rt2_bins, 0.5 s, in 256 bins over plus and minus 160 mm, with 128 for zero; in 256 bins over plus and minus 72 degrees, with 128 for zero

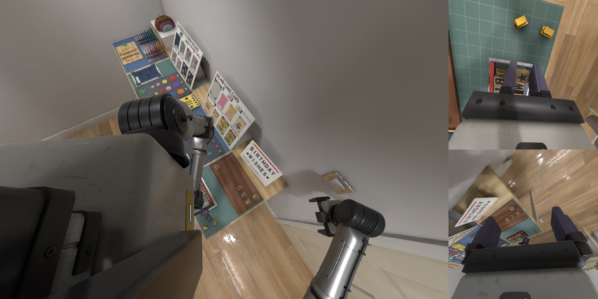R 517 8 1169, 0 0 -100, 0 -100 0, 94. L 54 63 886, 19 -38 -91, -90 -44 0, 25. Base. Head 85 68. Camera 165 57 1776, 3 37 -93, 100 -9 0

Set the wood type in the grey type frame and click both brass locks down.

0 128 128 128 128 128 128 0 123 138 115 128 128 128 204 128 128 128 128 128
